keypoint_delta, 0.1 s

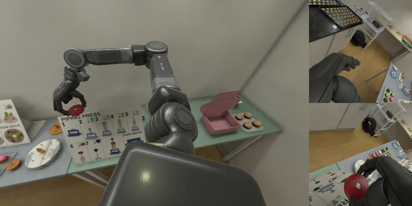R -360 347 321, 0 100 0, -75 0 -66, 52, tips 15 15 124, 24 82 125, 6 81 125, -10 42 56, -22 42 51. L -564 138 -244, -71 43 57, 52 -23 82, 96, tips 15 12 123, 21 -106 124, 4 -106 125, -13 -107 122, -28 -104 102. Base. Head -75 44. Camera 681, 0 70 72, 100 0 0

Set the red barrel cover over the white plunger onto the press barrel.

R523503459485500493514499504t501521496i499488499m500489498r500500500l500500500 L500500500 B500500500 E501500
